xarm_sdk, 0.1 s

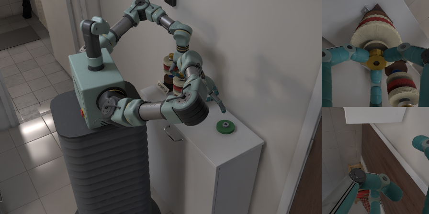R 433 -259 320, 41 -11 -91, 88 -22 42, 92, tips 0 28 100, 58 33 147, -58 33 147. L 471 124 210, 0 0 -100, -100 5 0, 24, tips 0 21 132, 17 -9 131, -18 -9 132. Base. Camera -183 -1300 1307, 27 72 -64, 93 -37 -2
right.set_servo_cartesian([433.0, -258.6, 319.6, 155.1, 0.2, 75.7])
right.set_gripper_position(550)
right.move_thumb(0.0, 28.0, 100.4)
right.move_index(58.2, 33.4, 146.8)
right.move_middle(-57.9, 33.2, 146.6)
left.set_servo_cartesian([470.5, 123.9, 210.3, 179.9, -0.1, -92.8])
left.set_gripper_position(143)
left.move_thumb(0.0, 21.3, 131.5)
left.move_index(16.5, -8.9, 131.4)
left.move_middle(-17.6, -8.9, 132.2)
base.move(0.0, 0.0, 0.0)

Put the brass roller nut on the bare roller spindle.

right.set_servo_cartesian([433.1, -258.7, 319.5, 155.1, 0.2, 75.7])
right.set_gripper_position(546)
right.move_thumb(0.0, 26.8, 97.8)
right.move_index(58.7, 33.3, 147.0)
right.move_middle(-58.6, 33.7, 147.1)
left.set_servo_cartesian([470.0, 123.2, 210.1, 179.8, -0.1, -105.3])
left.set_gripper_position(54)
left.move_thumb(0.0, 14.6, 128.0)
left.move_index(8.9, -3.6, 126.2)
left.move_middle(-8.8, -3.3, 127.1)
